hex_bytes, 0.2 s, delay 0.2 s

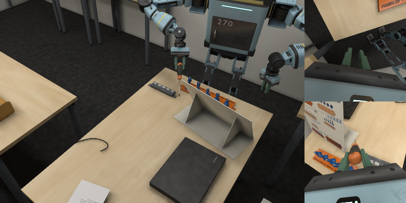R 172 961 1312, -2 67 -74, -100 1 3, 33. L 674 1033 1195, 0 100 1, -39 -1 92, 21. Base. Camera 1898, 0 69 73, 100 0 0

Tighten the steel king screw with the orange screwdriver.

85075D7117E6630804FFF800800800800800800CF0800800800
